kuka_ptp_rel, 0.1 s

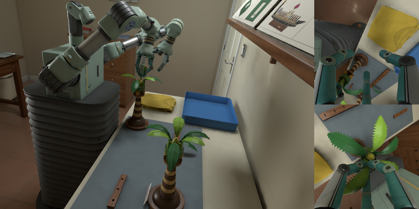R joints 138 -12 -107 85 -80 118 9, 338 67 294, -3 -39 -92, -84 -50 24, 2, tips 0 -9 146, 8 5 146, -8 5 146. L joints 115 49 -89 100 -109 147 59, 382 257 290, -32 -9 -94, 49 83 -25, 70, tips 0 43 146, 37 -21 147, -37 -21 146. Torso joints 309. Base. Camera 571 -990 648, -12 89 -43, 98 18 10

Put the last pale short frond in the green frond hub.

R: PTP_REL {A1 -0.11, A2 0.29, A3 0.10, A4 0.34, A5 0.02, A6 -0.35, A7 0.62}
R: GRIP(0.0)
L: GRIP(70.1)
